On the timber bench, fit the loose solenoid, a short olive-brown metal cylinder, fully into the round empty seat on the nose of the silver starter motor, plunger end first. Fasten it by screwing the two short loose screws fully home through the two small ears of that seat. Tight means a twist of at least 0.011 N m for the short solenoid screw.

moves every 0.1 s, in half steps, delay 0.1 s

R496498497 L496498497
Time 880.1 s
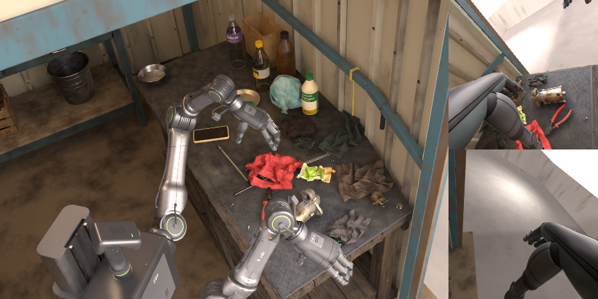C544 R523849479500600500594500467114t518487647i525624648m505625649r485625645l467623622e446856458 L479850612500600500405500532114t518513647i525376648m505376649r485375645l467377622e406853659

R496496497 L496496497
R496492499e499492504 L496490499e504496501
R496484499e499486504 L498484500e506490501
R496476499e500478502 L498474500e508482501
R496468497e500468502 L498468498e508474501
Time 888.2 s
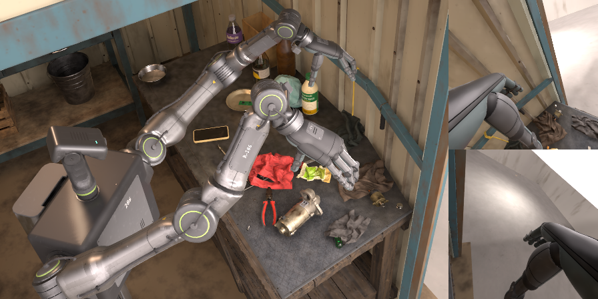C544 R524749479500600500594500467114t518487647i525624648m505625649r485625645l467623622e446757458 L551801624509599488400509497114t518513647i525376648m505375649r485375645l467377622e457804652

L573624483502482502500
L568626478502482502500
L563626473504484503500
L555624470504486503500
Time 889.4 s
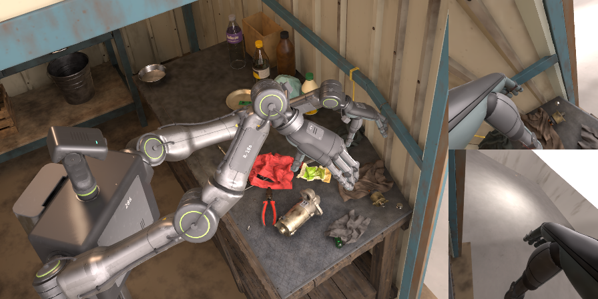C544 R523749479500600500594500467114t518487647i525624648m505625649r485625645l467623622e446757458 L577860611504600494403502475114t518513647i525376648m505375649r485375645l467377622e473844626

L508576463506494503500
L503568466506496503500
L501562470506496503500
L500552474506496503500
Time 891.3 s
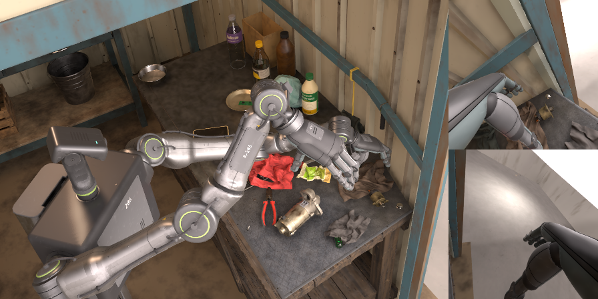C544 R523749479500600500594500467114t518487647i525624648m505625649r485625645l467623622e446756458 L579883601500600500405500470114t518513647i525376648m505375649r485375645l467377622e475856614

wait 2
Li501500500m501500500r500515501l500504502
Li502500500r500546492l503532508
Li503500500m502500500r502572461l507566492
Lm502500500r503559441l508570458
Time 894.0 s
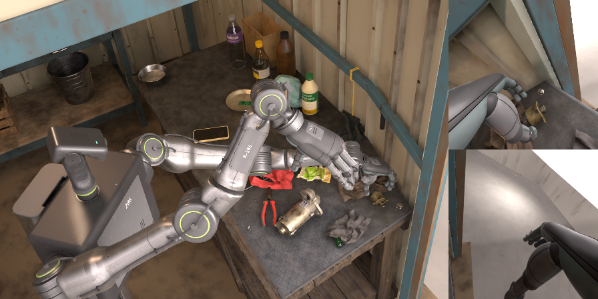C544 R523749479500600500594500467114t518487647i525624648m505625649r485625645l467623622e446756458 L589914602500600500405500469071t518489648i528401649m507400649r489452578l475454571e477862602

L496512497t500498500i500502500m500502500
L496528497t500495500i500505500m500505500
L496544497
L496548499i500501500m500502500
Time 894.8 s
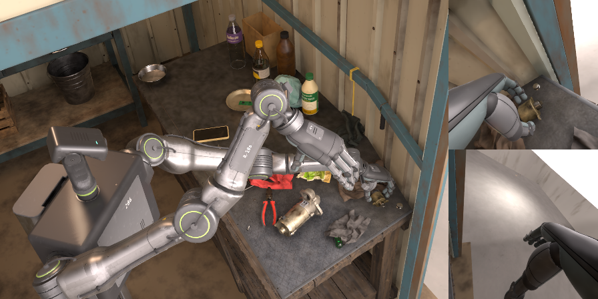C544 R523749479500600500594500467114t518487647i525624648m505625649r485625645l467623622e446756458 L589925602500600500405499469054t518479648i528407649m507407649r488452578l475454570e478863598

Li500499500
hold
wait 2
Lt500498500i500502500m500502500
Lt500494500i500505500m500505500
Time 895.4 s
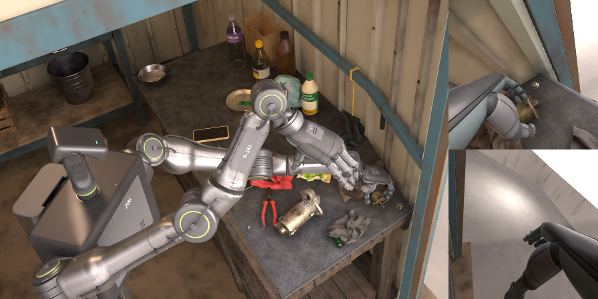C544 R523749479500600500594500467114t518487647i525624648m505625649r485625645l467623622e446756458 L589926602500600500405500469059t517483648i528406649m507406649r488452578l475454571e478863598

Li500505500
Lt500495500i500505500m500505500
Lt500496500i500505500m500505500
Lt500496500i500505500m500505500
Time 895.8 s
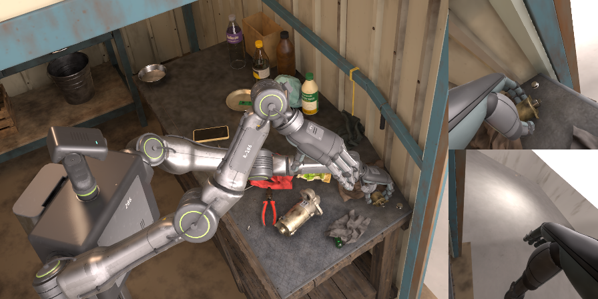C544 R523749479500600500594500467114t518487647i525624648m505625649r485625645l467623622e446756458 L589926602500600500405500469046t518476648i528412649m507412649r488452578l475454571e478863598

Lt500496500i500502500m500505500
Lt500495500i500499500m500499500
Lt501495499i500504499m500503499
Lt501484496i499510498m500508497r500500497l500500497
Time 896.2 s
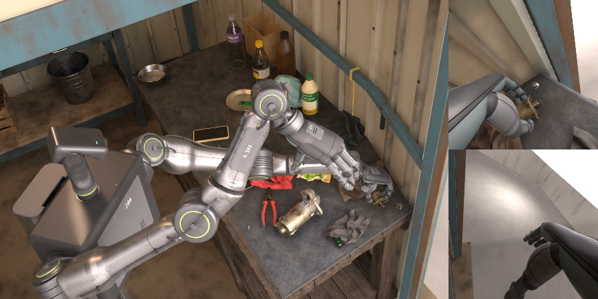C544 R523749479500600500594500467114t518487647i525624648m505625649r485625645l467623622e446756458 L589926602500600500405500469042t518473648i528413649m507413649r488452578l475454571e478863598

Lt502475493i499516497m500515496l501500497
Lt502472492i498516496m500515495r500500496l501499497
Lt502472492i498517496m499516495r500500497l501499497
Lm499515495r500500497l501499497
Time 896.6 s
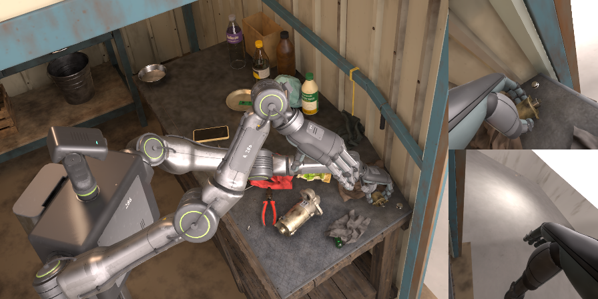C544 R524749479500600500594500467114t518487647i525624648m505625649r485625645l467623622e446756458 L589927602500600500405500469039t518472648i528415649m508415649r489452574l475453567e478863598

Lr500500497l500499497
Lr500500497l500500497
Lr499499497l500500497
Lr499499497l500499497
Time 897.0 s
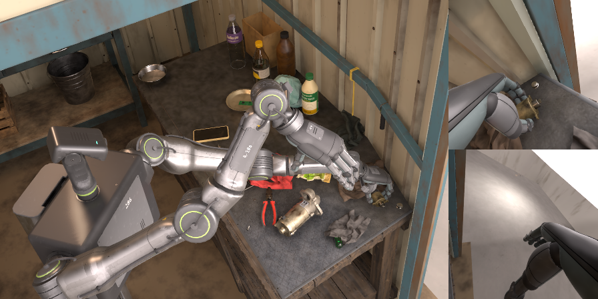C544 R523749479500600500594500467114t518487647i525624648m505625649r485625645l467623622e446756458 L589926602500600500405500469039t518472648i528415649m507415649r489452570l475452563e478863598

hold
Lr500499498
Ll500499499
R494496497 L494492497
R494486497e497482504 L494482497r500498499e507480491
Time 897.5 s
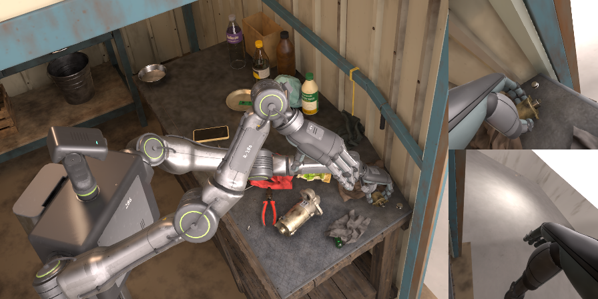C544 R524749479500600500594500467114t518487647i525624648m505625649r485625645l467623622e446756458 L589926602500600500405500469039t518472648i528415649m507415649r488451568l474450561e477863598

R494472497e497468504 L496468499e507464491
R494454499e497450506 L496448499e509448491
R492440499e493434507 L496430497e509436493
R492430497e489422508 L496420497e509432495
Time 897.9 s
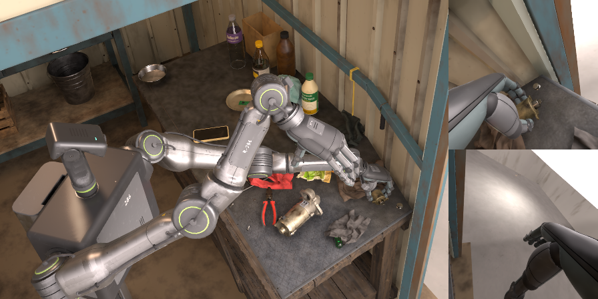C544 R524743479500600500594500467114t518487647i525624648m505625649r485625645l467623622e445750459 L589921602500600500405500469039t517472648i528416649m507416649r488449567l474450561e477858598

R492434497e491426507 L496424497e509432493
R492440497e495434505 L496432499e509434491
R494446497e497442506 L496438497e509436491
R494446497e497442506 L496440497e509436491
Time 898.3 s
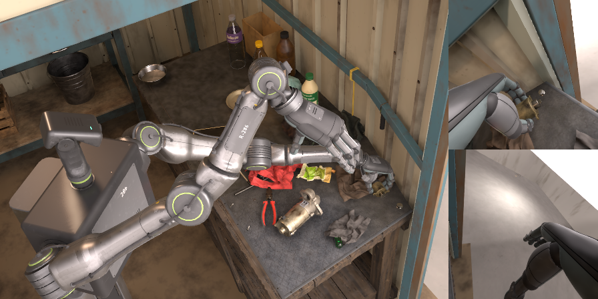C544 R524733479500600500594500467114t518487647i525624648m505625649r485625645l467623622e445739459 L589910602500600500405500469039t517472648i528416649m507416649r488449567l474450561e477848598

R494446497e497442506 L496440497e509436491
R492444499e497440506 L494438499e509436491
R492444499e497440506 L494438499e509436491
R492444499e497440506 L494438499e509436491
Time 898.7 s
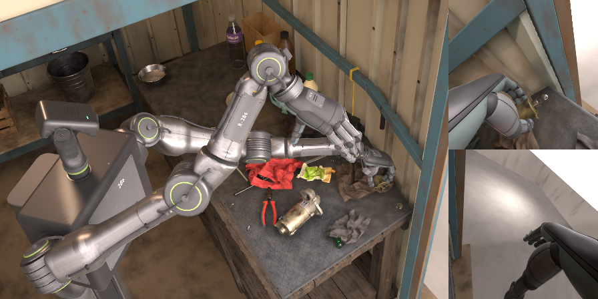C544 R524724479500600500594500467114t518487647i525624648m505625649r485625645l467623622e445730459 L589901602500600500405500469039t517472648i528416649m507416649r488449567l474450561e477839599

R492444497e497440506 L496438499e510434489
R492450497e502448502 L496444497e510434487
R492460497e508464499 L496454497e510438485
hold
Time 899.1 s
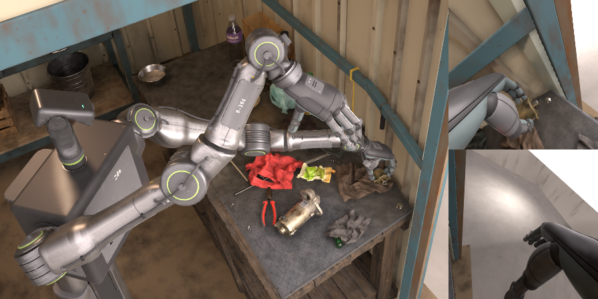C544 R524715479500600500594500467114t518487647i525624648m505625649r485625645l467623622e445722459 L589893602500600500405500469039t517472648i528416649m507416649r488449567l474450561e477830598

hold
hold
hold
hold
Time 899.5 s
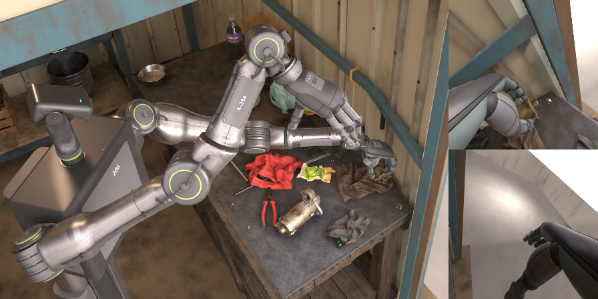C544 R524715479500600500594500467114t518487647i525624648m505625649r485625645l467623622e446722458 L589892602500600500405500469039t517472648i528416649m507416649r488449567l474450561e477828598

hold
L494490499
L485494492500498500500
L465498476500490500500
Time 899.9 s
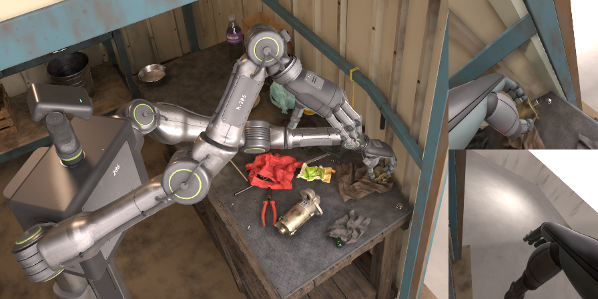C544 R524715479500600500594500467114t518487647i525624648m505625649r485625645l467623622e446722458 L589892602500600500405500469039t517472648i528416649m507416649r488449567l474450561e477829598

R494498497 L438506456500482500500
L414512438500474500500
L400516426500468500500
L391518419500466500500
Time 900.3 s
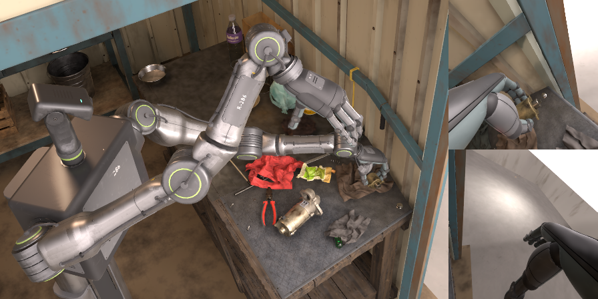C544 R524714479500600500594500467114t518487647i525624648m505625649r485625645l467623622e446721458 L577894594500600500409500458039t517472648i528416649m507416649r488449567l474450561e467841599

L387518416500464500500
L385520416500464502500
L385522416500462502500t503471491i499515496
L386522414500462502500
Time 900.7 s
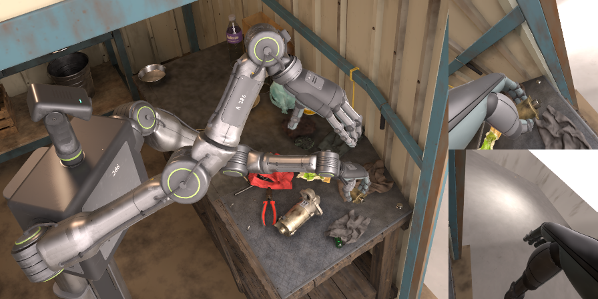C544 R524714479500600500594500467114t518487647i525624648m505625649r485625645l467623622e446721458 L560898580501600500420501440039t517472648i528416649m507416649r488449567l474450561e455855593

L386522414502462502500
L386522414502462502500
L386522414500464502500
L386524414500464502500
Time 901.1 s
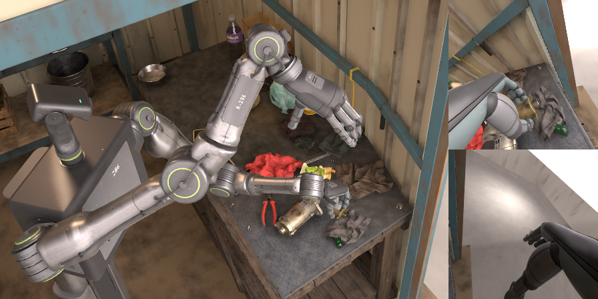C544 R524714479500600500594500467114t518487647i525624648m505625649r485625645l467623622e446721459 L541902567501600500435501424039t518472648i529416649m507416649r488449567l474450561e444865579

L389530416500466502500
L395548421502470502500
L408568429502476502500
L426586442
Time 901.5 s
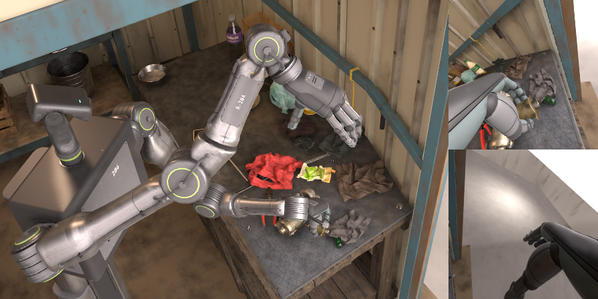C544 R524714479500600500594500467114t518487647i525624648m505625649r485625645l467623622e446721459 L525910554501600500449501414039t518472648i529416649m507416649r488449567l474450561e431872564

L446586455500494502500
L464570472
L478550483
L487534492
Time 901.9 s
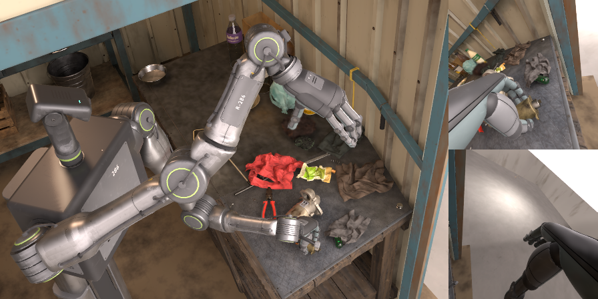C544 R524714479500600500594500467114t518487647i525624648m505625649r485625645l467623622e446721459 L518923548500600500451500413039t518472648i529416649m507416649r488449567l474450561e424874558

L493522495
L494512497
hold
hold
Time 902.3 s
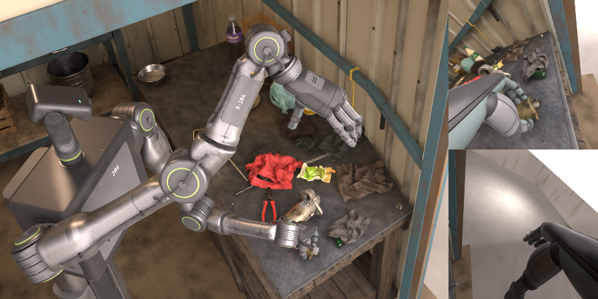C544 R524714479500600500594500467114t518487647i525624648m505625649r485625645l467623622e446721459 L517926548500600500451500413039t518472648i529416649m507416649r488449567l474450561e423875557

hold
L498494500
hold
Lt504471491
L500494502
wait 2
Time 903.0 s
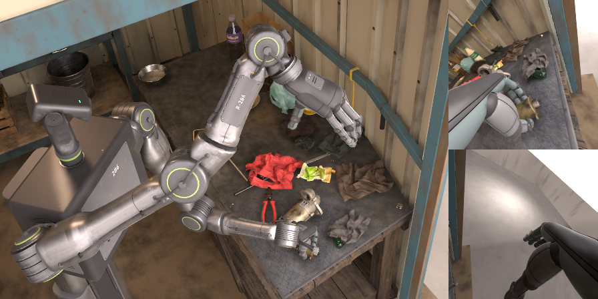C544 R524714479500600500594500467114t518487647i525624648m505625649r485625645l467623622e446721459 L517926548500600500451500413039t518472648i529416649m507416649r488449567l474450561e423875558

hold
L498496498
L498498498
hold
hold
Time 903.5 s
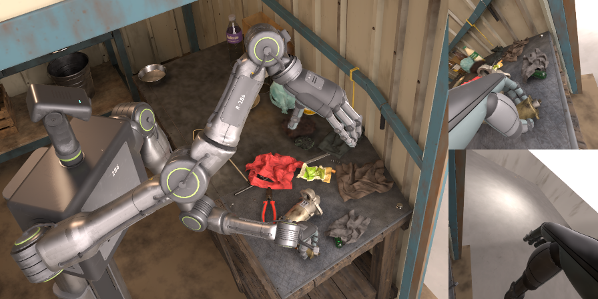C544 R524714479500600500594500467114t518487647i525624648m505625649r485625645l467623622e446721459 L517926548500600500451500413039t518472648i529416649m507416649r488449567l474450561e423875558

hold
L496496499
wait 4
L496498499
hold
hold
L496500499t501485497i499508499m500507498
Lt500501500i500501500m500501500
Li500499500m500499500
hold
Lt500500499i500499500m500499500
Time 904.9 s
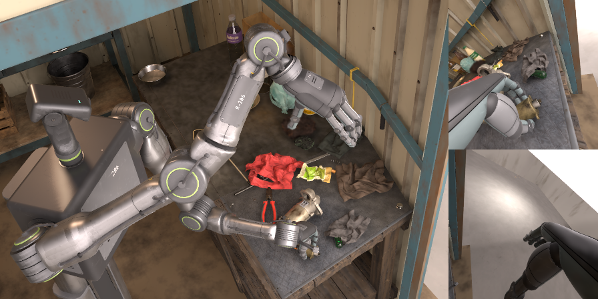C544 R524714479500600500594500467114t518487647i525624648m505625649r485625645l467623622e446721459 L517927548500600500451500413043t519474648i529414649m508414649r488449567l474450561e423875558

Lt500501500i500499500m500499500
Lt500505500i500495500m500495500r500500501
Lt500510501i500491500m500491500r500502505l500500503
Lt500511500i499490500m500489500r500502504l501503506
Lm500493500r500504505l500502504
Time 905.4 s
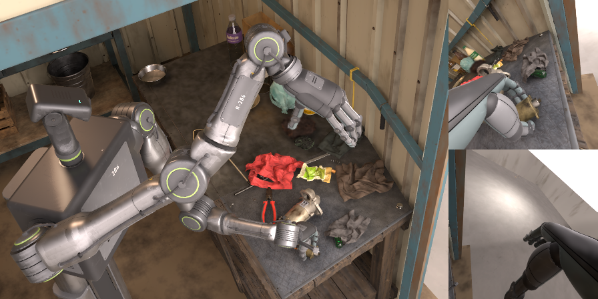C544 R524714479500600500594500467114t518487647i525624648m505625649r485625645l467623622e446721459 L517927548500600500451500413057t519481648i529407649m508407649r488450570l474450562e423875558

Lt499503500r500503504l501502506
Lr500502504l501501505
L498494498
L498486498r500500502
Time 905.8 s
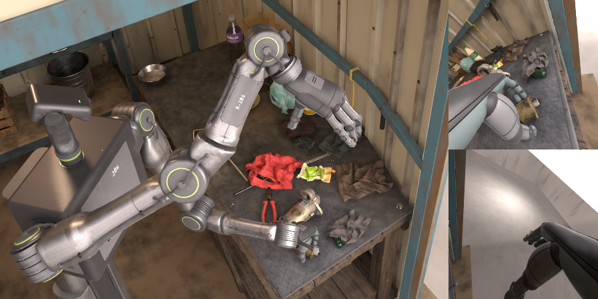C544 R524714479500600500594500467114t518487647i525624648m505625649r485625645l467623622e446721459 L517927548500600500451500413066t518486648i528402649m508402649r488454575l475454570e423875558

L498474498r500499502l500500501
L498460500
L498450500
L498448500r500499501
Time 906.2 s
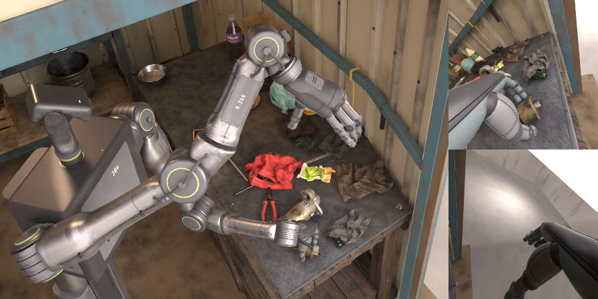C544 R524714479500600500594500467114t518487647i525624648m505625649r485625645l467623622e446721459 L517923548500600500451500413066t518486648i528402649m508402649r489453578l475454571e423875558

L496454499
L496466499
L498478500500508500500
L498488498500524500500
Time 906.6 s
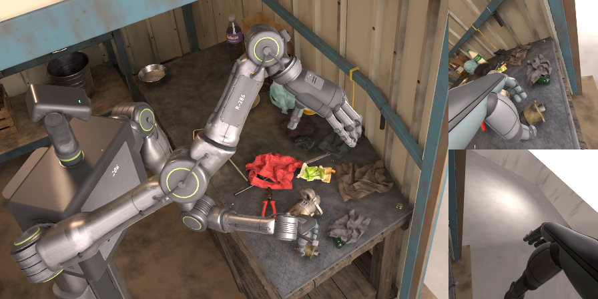C544 R524714479500600500594500467114t518487647i525624648m505625649r485625645l467623622e446721459 L517916548500600500451500413066t518486648i528402649m508402649r489452578l475454571e424874558

L498496500500550500500
L496498499500576500500
L496498499500598500500
L496498499500614500500
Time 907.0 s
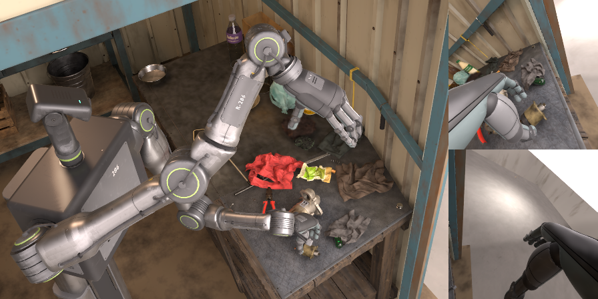C544 R524714479500600500594500467114t518487647i525624648m505625649r485625645l467623622e446721459 L517916548499600500428500431066t518486648i528402649m508402649r489452578l475454571e418877564

L498496500500622498500
L498496500498624498500
L498496500496620497500
L496496499496616499500
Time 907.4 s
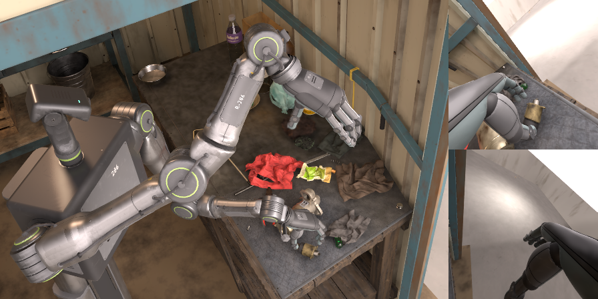C544 R523714479500600500594500467114t518487647i525624648m505625649r485625645l467623622e446721459 L517916548499600502400499491066t518486648i528402649m508402649r489452578l475454571e414877581

L496496499496612499500
L498494500496608499500
L498494500496606499500
L500494500496604499500
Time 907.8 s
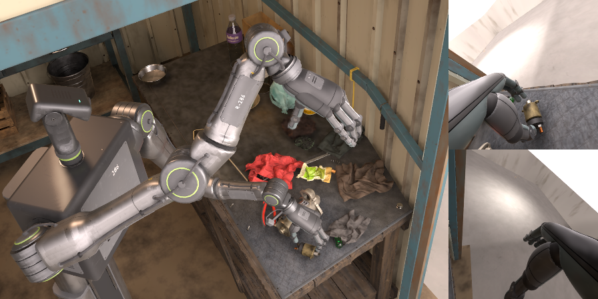C544 R524714479500600500594500467114t518487647i525624648m505625649r485625645l467623622e446721459 L517916548500600502415499552066t518486648i528402649m508402649r489452578l475454571e420873597

L500494500496604501500
L500496500496602501500
L500494500496604501500
L498494500498606502500
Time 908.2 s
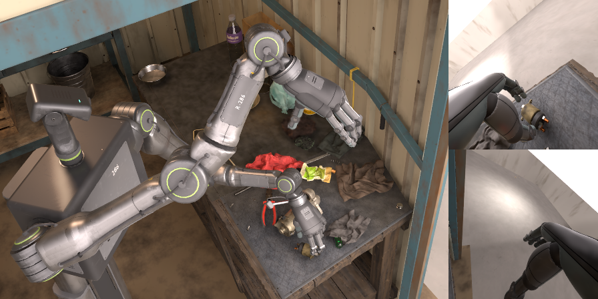C544 R524714479500600500594500467114t518487647i525624648m505625649r485625645l467623622e446721459 L517916548500600501458499591066t518486648i528402649m508402649r489452578l475454571e432866602

L498494498498608502500
L498494498498598502500
L498494498498586502500
L498494498500564502500
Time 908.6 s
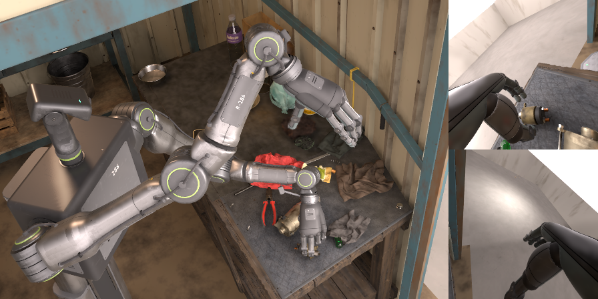C544 R524714479500600500594500467114t518487647i525624648m505625649r485625645l467623622e446721459 L517916548501600500515499599066t518486648i528402649m508402649r489452578l475454571e447860596

L496494497500546502500
L496496499502526502500
hold
hold
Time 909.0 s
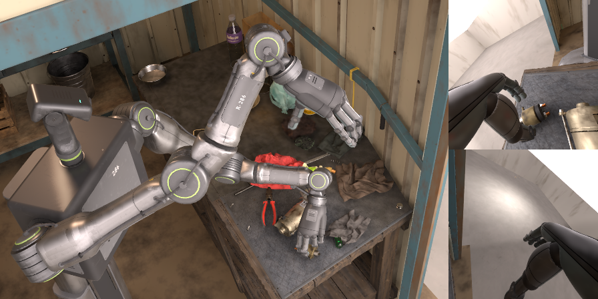C544 R524714479500600500594500467114t518487647i525624648m505625649r485625645l467623622e446721459 L517915548500600500540500592066t518486648i528402649m508402649r489452578l475454571e452858592

hold
L498496498500500500500
hold
L498504498500504500500
L499518496500510500500
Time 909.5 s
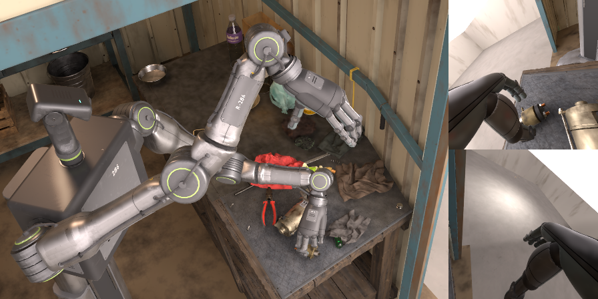C544 R524714479500600500594500467114t518487647i525624648m505625649r485625645l467623622e446721459 L517915548500600500541500591066t518486648i528402649m508402649r489452578l475454571e452857592

L499532494498516500500t500497500i500503500m500503500
L499540494498518498500i500501500m500501500
L499542496500514498500t501488499i500505500m500506499r500500498l500500498
L498540498500510498500t500499500i500502500m500502500r499500500l501500500
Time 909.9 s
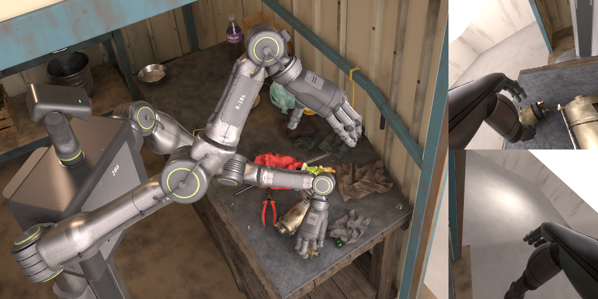C544 R524714479500600500594500467114t518487647i525624648m505625649r485625645l467623622e446721459 L517921547500600499548501588062t518484648i528404649m508404649r489452578l475454571e455857588

L498532498t500494500i500504500m500504500
L496520499t500504500i500501500m500500501r500500501l500500501
Lt500502500
Li500499500m500499500
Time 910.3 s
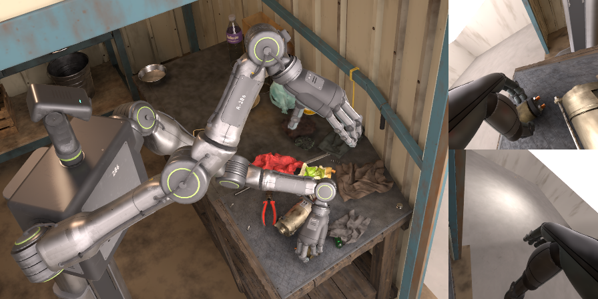C544 R524714479500600500594500467114t518487647i525624648m505625649r485625645l467623622e446721459 L518926547500600499551500586055t518480648i528407649m507407649r488452578l475454571e455856586

hold
Lt500501500
Lt500498500i500502500m500502500
Lt500495500i500505500m500505500
Lm500505500
Lt500495500i500505500m500505500
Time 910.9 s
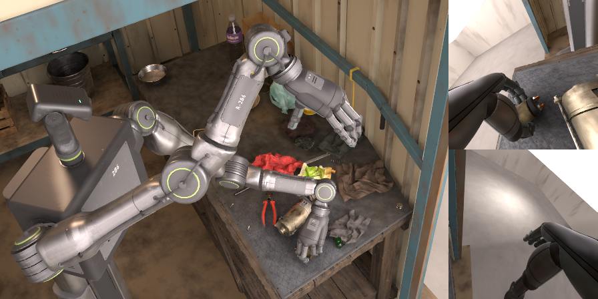C544 R524714479500600500594500467114t518487647i525624648m505625649r485625645l467623622e446721459 L518927547500600499551500586050t518478648i528410649m507411649r488452578l474454571e455856586

Lt500496500i500505500m500505500
Lt500501500i500505500m500505500
Li500506500m500505500
Li500506500m500505500
